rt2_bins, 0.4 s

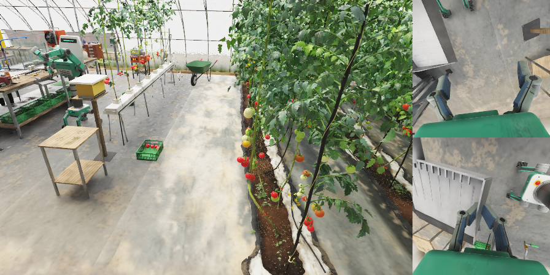R 374 -21 994, 34 -2 -94, -94 6 -34, 4. L 584 252 1175, 0 0 -100, 0 100 0, 116. Base. Camera 3197 3471 2020, -84 -27 -47, -32 95 2

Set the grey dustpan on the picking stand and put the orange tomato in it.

0 128 129 128 128 128 128 255 128 128 128 128 128 128 0 184 127 138
